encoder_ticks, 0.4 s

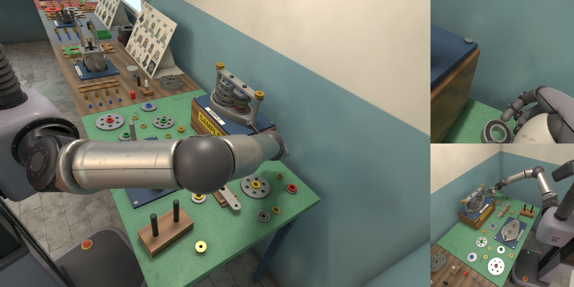R joints 137 58 15 89 114 18 -134, 585 -340 87, 18 42 -89, 90 -43 -2, 19, tips 14 17 91, 14 59 92, 5 38 53, -8 36 47. Torso joints 660. Base. Camera 4 -556 636, 60 45 -67, 67 -74 10
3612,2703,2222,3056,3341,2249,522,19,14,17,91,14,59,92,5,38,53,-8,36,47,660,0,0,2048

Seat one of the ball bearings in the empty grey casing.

3827,2558,2071,3161,3304,2277,776,4,14,24,89,15,51,89,5,38,53,-8,36,47,659,0,0,2048
